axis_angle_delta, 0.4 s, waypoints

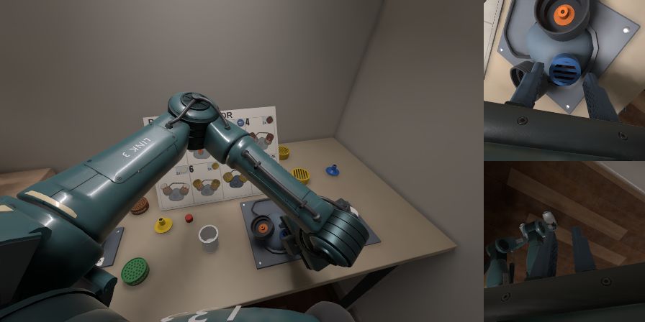R 291 -402 1004, -1 -2 -100, -24 -97 2, 19. L 380 20 918, 41 28 -87, -52 -70 -48, 50. Base. Head 23 38. Camera 109 34 1352, 72 31 -62, 39 -92 0

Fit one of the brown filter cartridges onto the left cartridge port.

right position: 0.0 0.0 0.0
left position: -1.1 6.0 3.0; rotation: -0.60 0.15 0.78 7.2; gripper: 5.3
base: 0.0 0.0 0.0
